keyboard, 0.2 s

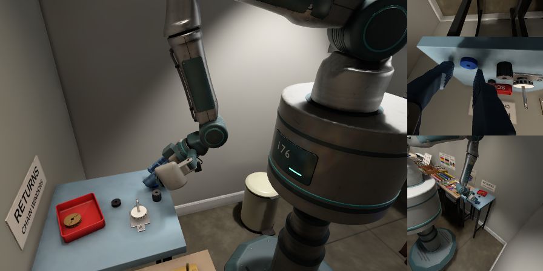R -146 468 552, -73 68 -6, 1 -7 -100, 44. Base. Camera 496, 2 49 87, 100 -3 0

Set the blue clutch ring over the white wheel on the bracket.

> f6 w1
